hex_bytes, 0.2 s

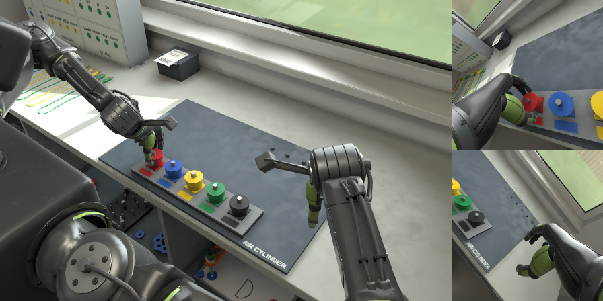R 157 551 474, -1 100 -1, 30 1 96, 58, tips 15 10 124, 24 83 125, 6 83 125, -10 40 66, -21 40 59. L -208 647 751, 0 100 0, -12 0 -99, 45, tips 15 -17 124, 24 -76 125, 6 -77 125, -10 -40 66, -22 -39 59. Base. Camera 709, -2 65 76, 100 2 0

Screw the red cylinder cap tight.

80080080080080080064A800800800800800800800800800800800800800800800800800800800800800B6C8007EB8007FB8027FD80680B7FC800800800800800800800800800
